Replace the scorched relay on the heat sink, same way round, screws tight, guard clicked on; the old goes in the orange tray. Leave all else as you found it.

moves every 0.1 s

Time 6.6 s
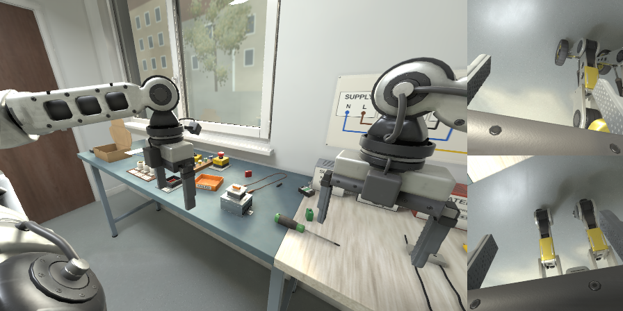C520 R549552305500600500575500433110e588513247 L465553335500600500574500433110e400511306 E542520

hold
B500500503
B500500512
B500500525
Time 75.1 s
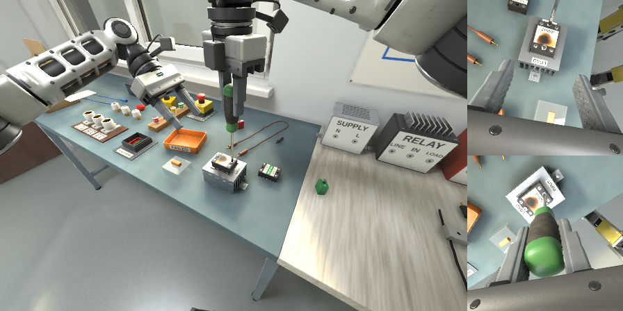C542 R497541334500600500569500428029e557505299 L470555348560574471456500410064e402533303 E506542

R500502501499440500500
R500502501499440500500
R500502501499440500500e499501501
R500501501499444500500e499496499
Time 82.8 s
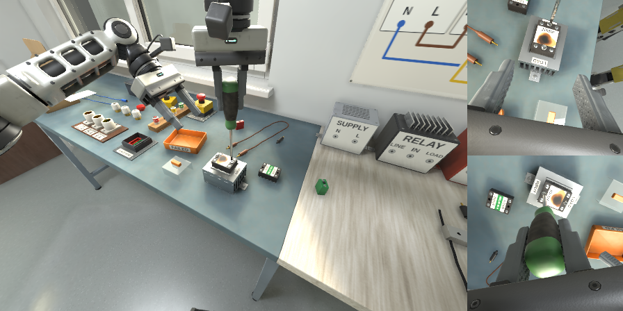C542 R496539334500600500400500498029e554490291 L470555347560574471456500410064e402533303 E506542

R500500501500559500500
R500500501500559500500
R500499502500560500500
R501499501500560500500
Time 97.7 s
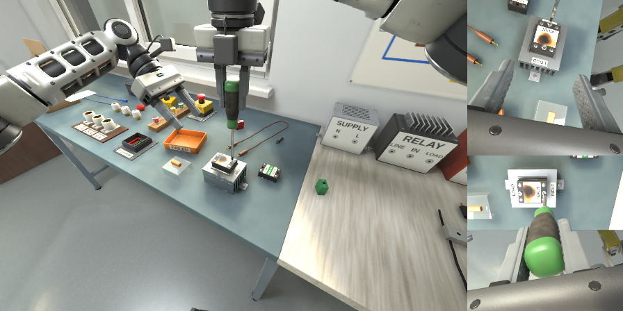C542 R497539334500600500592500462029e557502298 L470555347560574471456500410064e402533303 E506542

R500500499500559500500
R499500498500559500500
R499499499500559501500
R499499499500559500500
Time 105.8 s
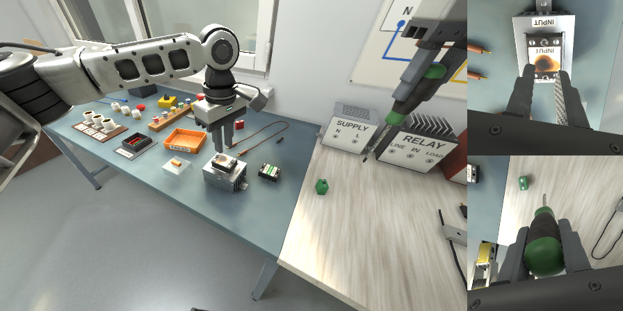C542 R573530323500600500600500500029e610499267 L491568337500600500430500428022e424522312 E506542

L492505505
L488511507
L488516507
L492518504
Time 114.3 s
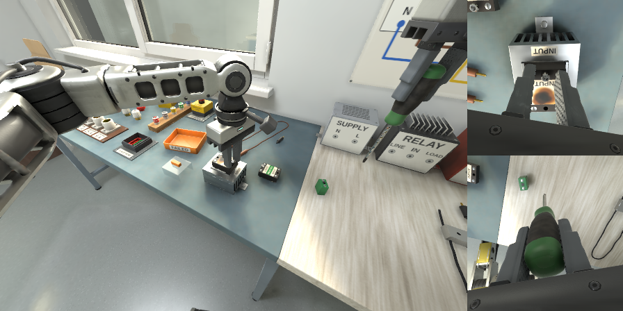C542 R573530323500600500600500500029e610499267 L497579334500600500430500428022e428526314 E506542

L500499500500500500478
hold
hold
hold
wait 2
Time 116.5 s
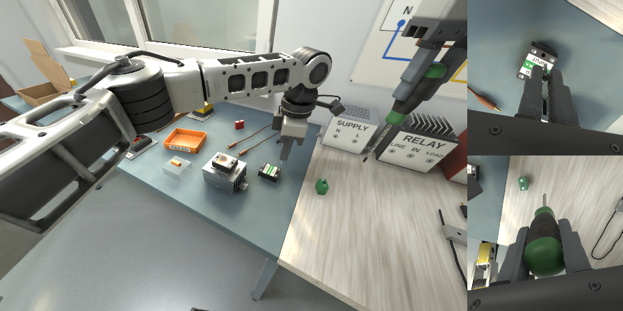C542 R573529323500600500600500500029e610499266 L532577337499600500475500403008e464524312 E506542

L501510501
hold
L500501500
hold
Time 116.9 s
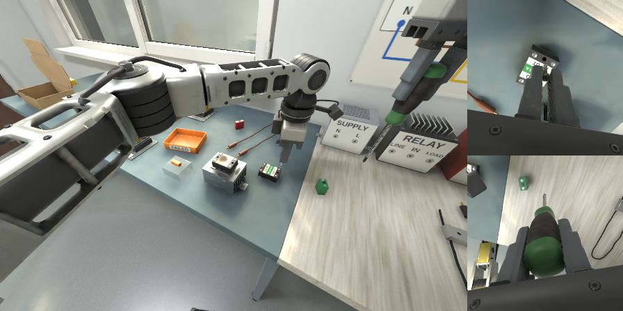C542 R573529323500600500600500500029e610499267 L532579338500600500475500403008e464526312 E506542

hold
hold
L499502500
L498504500
L498509501
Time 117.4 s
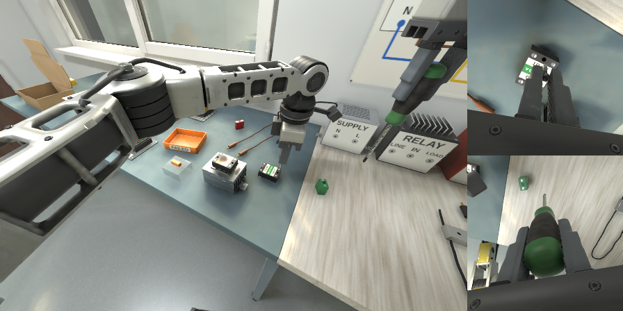C542 R573529323500600500600500500029e610499267 L531580338500600500475500403008e464526312 E506542

L497511501
L497510501
L498507501
L500506500
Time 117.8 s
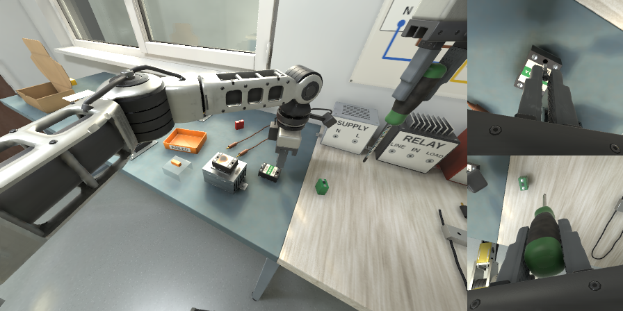C542 R573529323500600500600500500029e610499267 L531584338500600500475500403008e463528313 E506542

L500506500
L500506500
L500506500
L500504500
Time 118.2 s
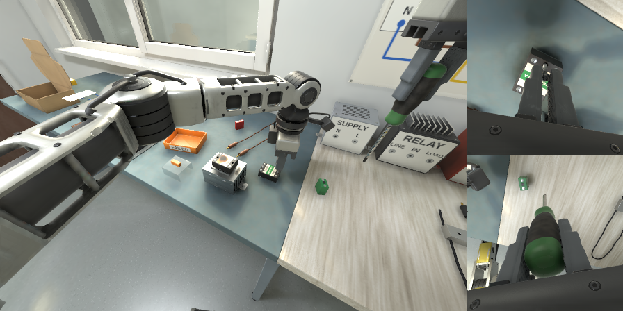C542 R573529323500600500600500500029e610499267 L531587338500600500475500403008e463530313 E506542

hold
hold
L500504499
L500509500
L500511500
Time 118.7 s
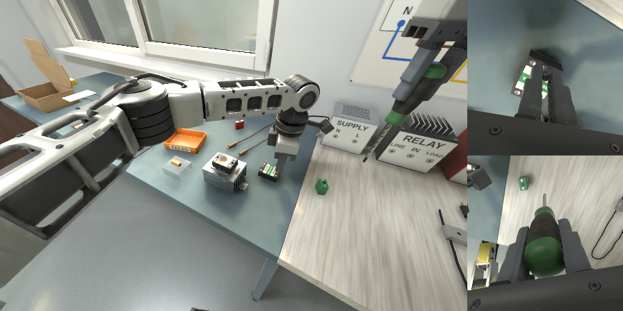C542 R573529323500600500600500500029e610499267 L531589338500600500475500403008e463531313 E506542

L500510500500500500514
hold
L500502500
hold
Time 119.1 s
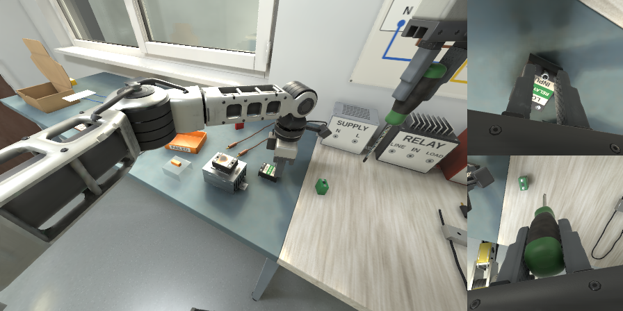C542 R573529323500600500600500500029e610499267 L531592338500600500475500403022e463533313 E506542

L500499500
L500494500e499493500
L499486500
L494472500499502499500
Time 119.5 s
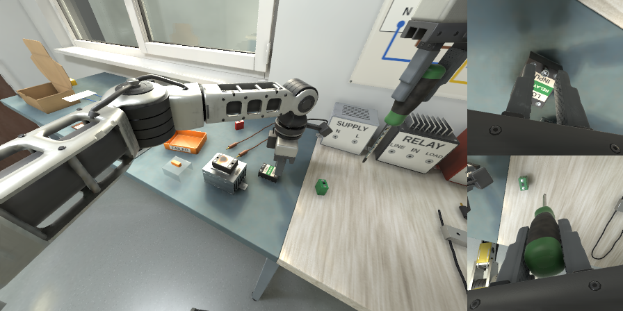C542 R573530323500600500600500500029e610499267 L530589338500600500475500403022e463531313 E506542

L487462500498504497540
L475460500498506496500
L463466499498508495500
L452478500498509494500e445493504
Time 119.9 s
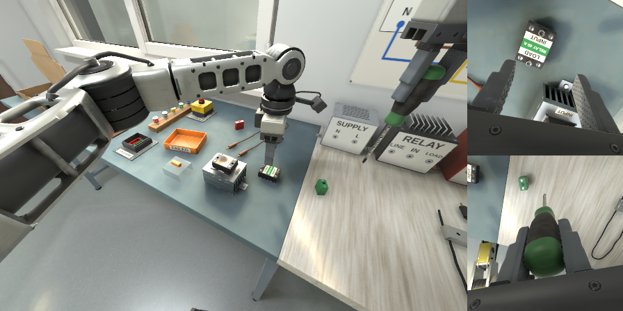C542 R573530323500600500600500500029e610499267 L520574338505600498467499406062e450525315 E506542

L445490500497509494500e438500499
L443497500497509495500e439505494
L446499500498509495500e444508490
L460499500498507496500e459506490
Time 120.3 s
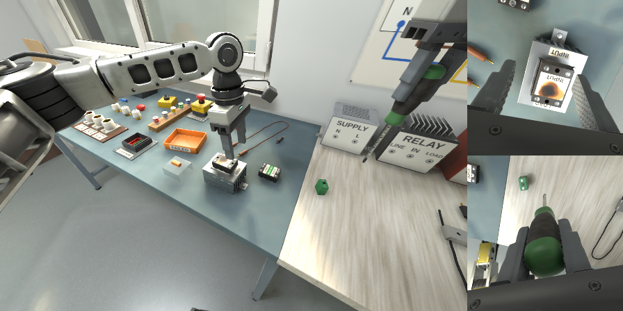C542 R573530323500600500600500500029e610499266 L497571338513599493455500411062e424526313 E506542

L474500500498504498500e477502493
L488500500499502499500
hold
hold
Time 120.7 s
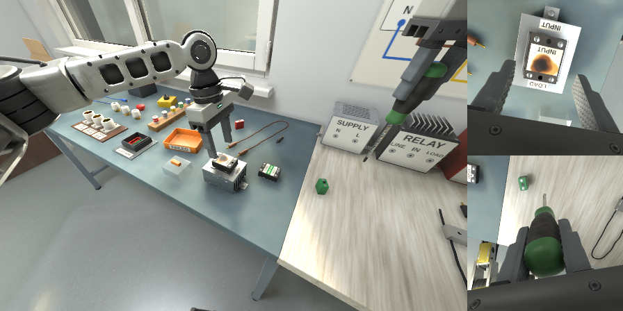C542 R573529323500600500600500500029e610499267 L490570338516598491451500413062e417526310 E506542

hold
L502505499
L504510499
L505517498
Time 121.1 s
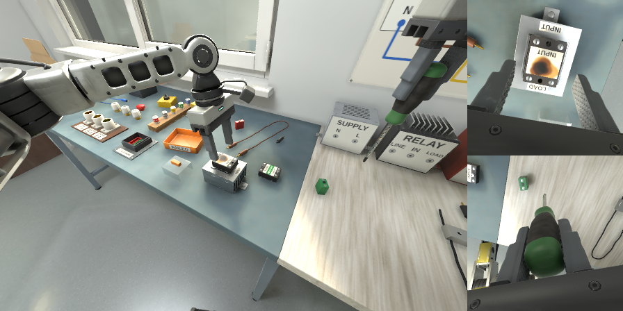C542 R573529323500600500600500500029e610499267 L491572337515598491451500413062e418527311 E506542

L505520498
L503521498
L501518499
L500513500
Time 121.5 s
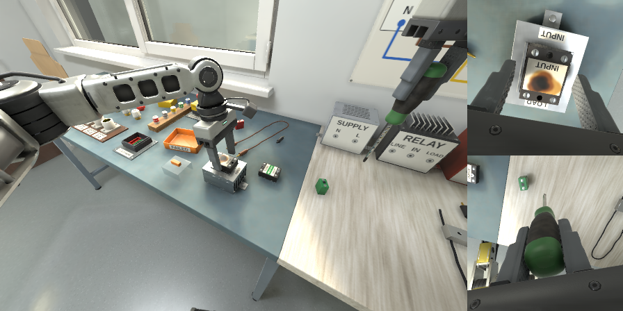C542 R573529323500600500600500500029e610499267 L492580337515598491451500413062e418531311 E506542

L500507500
L500503500
hold
hold
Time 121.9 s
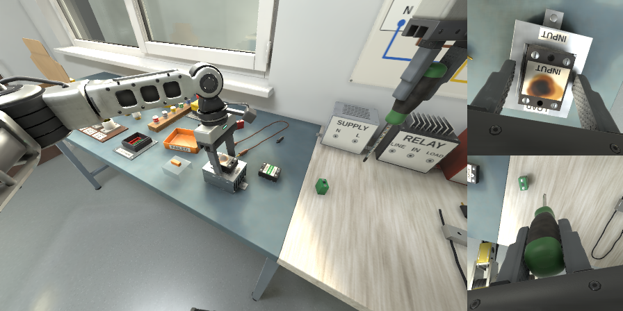C542 R573529323500600500600500500029e610499267 L492582337515598491451500413062e418532311 E506542

L500500500500500500460
L500500500500500500460
L500500500500500500460
L500500500500500500490
L500500500500500500490
L500500500500500500490
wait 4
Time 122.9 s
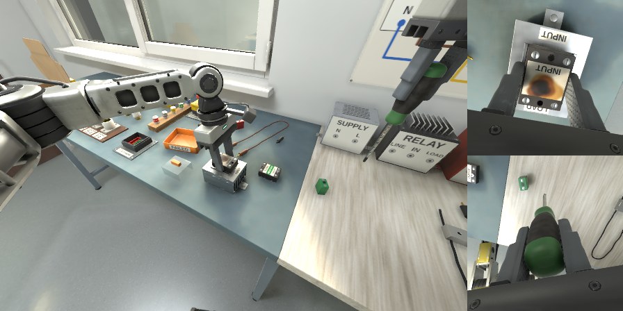C542 R573529323500600500600500500029e610499267 L492582337515598491451500413043e418532311 E506542

L500494500
L500487501500499500500
L497476504500494501500
L492469509500486502500
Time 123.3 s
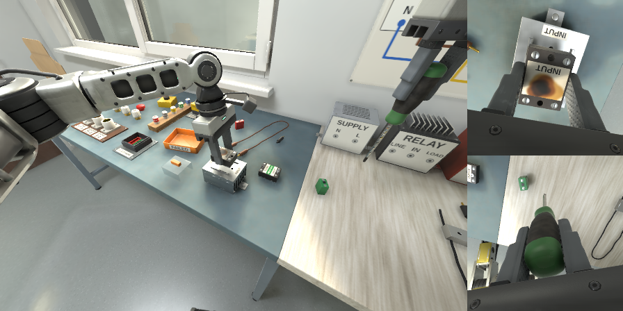C542 R573529323500600500600500500029e610499267 L491575338515599492457500410043e418530311 E506542

L482473520500473504500e494482497
L473481530500462504500e492483496
L466491538500455504500
L463497541501453503500
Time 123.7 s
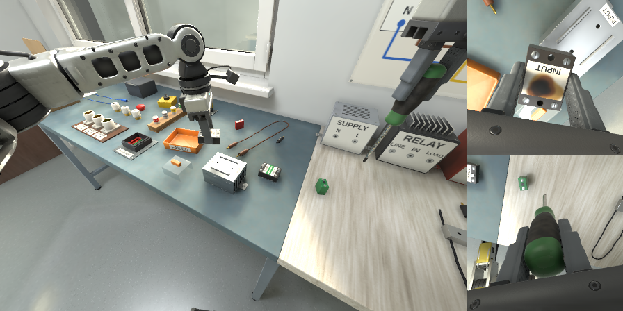C542 R573529323500600500600500500029e610499267 L479569351512599500513498401043e415524310 E506542

L462500543501452503500
L462500543502452502500
L462500543503452500500e498497499
L463502542503452499500e501497500
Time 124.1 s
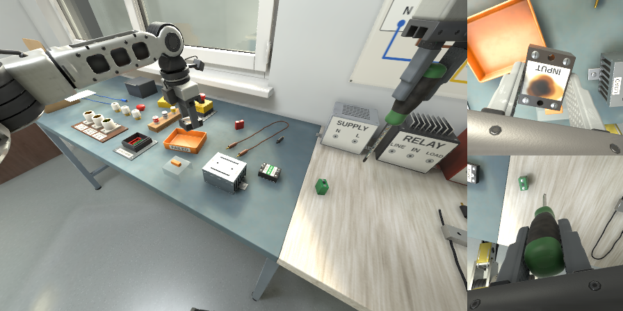C542 R573530323500600500600500500029e610499266 L463569370507599509575501434043e414523309 E506542

L467510537503454498500e504502503
L473518531504458498500e502507501
L482519521504468498500
L490516512502479499500
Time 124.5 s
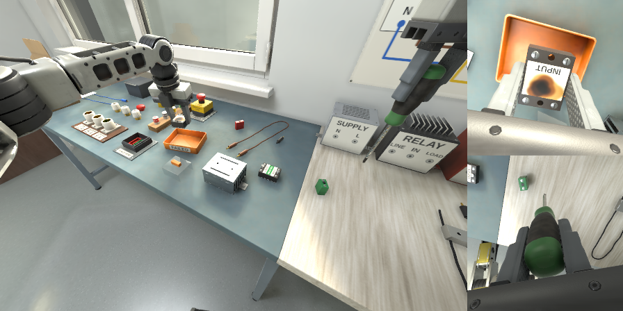C542 R573530323500600500600500500029e610499266 L452576381503599516598500483043e415525309 E506542

L496508505501490499500
hold
hold
hold
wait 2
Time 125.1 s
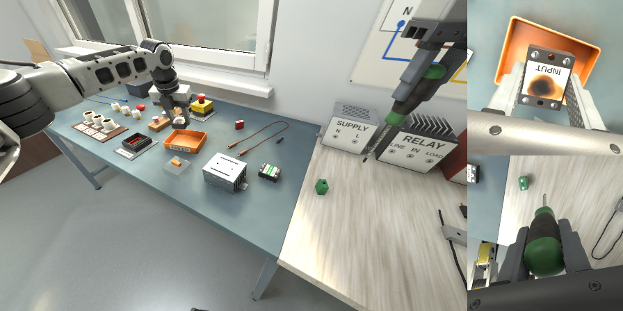C542 R573530323500600500600500500029e610499266 L452577382502599517599500488043e415526310 E506542

L501506499
L502514499500501500500
L503526499500502500500
L504533498501502500500
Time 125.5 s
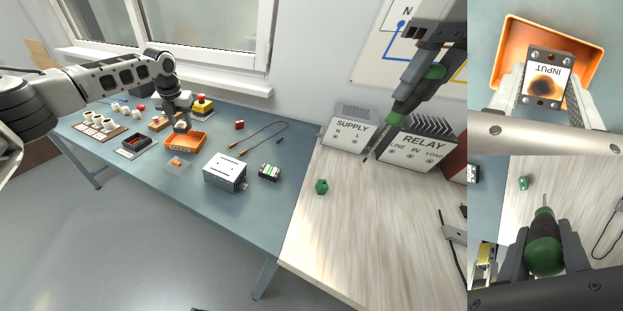C542 R573530323500600500600500500029e610499267 L453583382503599517599500486043e415529310 E506542

L504533498500502500500
L502526499500501500500
L501517499
L500509500
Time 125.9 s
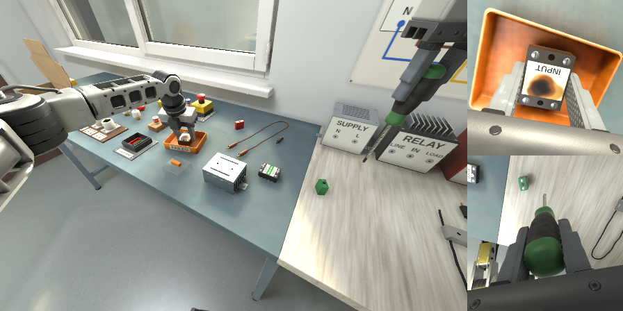C542 R573530323500600500600500500029e610499266 L454595381503598517599500485043e415535310 E506542

L500504500
L500501500
hold
hold
L500500500500500500511
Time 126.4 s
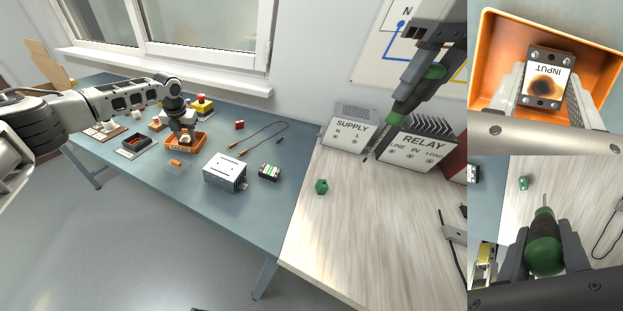C542 R573530323500600500600500500029e610499267 L454596381503598517599500485043e415536310 E506542

hold
hold
hold
L500497500
L500491500
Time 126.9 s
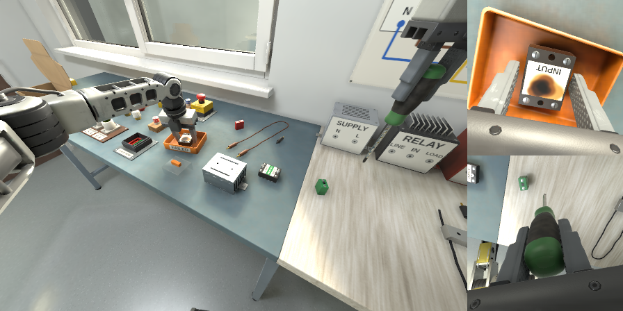C542 R573530323500600500600500500029e610499266 L454595381503598517599500485054e415535310 E506542

L501479499500501500500e499486501
L502467498499503501500
L507458496499510502510
L516455491499519503500
